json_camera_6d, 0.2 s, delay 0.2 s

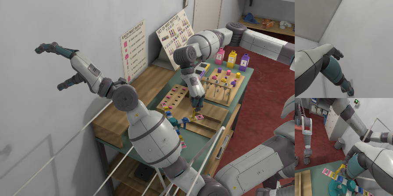R 232 39 1253, 3 76 65, 26 63 -73, 4, tips 22 42 152, 23 79 154, 9 56 79. L -302 -95 824, -96 6 27, 20 80 56, 119, tips 21 14 152, 30 -130 154, 6 -130 154. Camera 1158, -4 -76 -65
{"right": {"position": [0.232, 0.039, 1.253], "rotation": [0.964, -0.196, 0.178, 0.263, 0.625, -0.735], "gripper": 0.004, "thumb": [0.022, 0.042, 0.152], "index": [0.023, 0.079, 0.154], "middle": [0.009, 0.056, 0.079]}, "left": {"position": [-0.302, -0.095, 0.824], "rotation": [0.183, -0.593, 0.784, 0.203, 0.803, 0.560], "gripper": 0.119, "thumb": [0.021, 0.014, 0.152], "index": [0.030, -0.130, 0.154], "middle": [0.006, -0.130, 0.154]}}

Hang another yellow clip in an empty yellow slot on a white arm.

{"right": {"position": [0.232, 0.037, 1.259], "rotation": [0.964, -0.196, 0.178, 0.263, 0.625, -0.735], "gripper": 0.000, "thumb": [0.023, 0.051, 0.150], "index": [0.024, 0.072, 0.152], "middle": [0.009, 0.056, 0.079]}, "left": {"position": [-0.302, -0.095, 0.824], "rotation": [0.183, -0.593, 0.784, 0.203, 0.803, 0.560], "gripper": 0.119, "thumb": [0.021, 0.013, 0.152], "index": [0.030, -0.130, 0.154], "middle": [0.006, -0.130, 0.154]}}
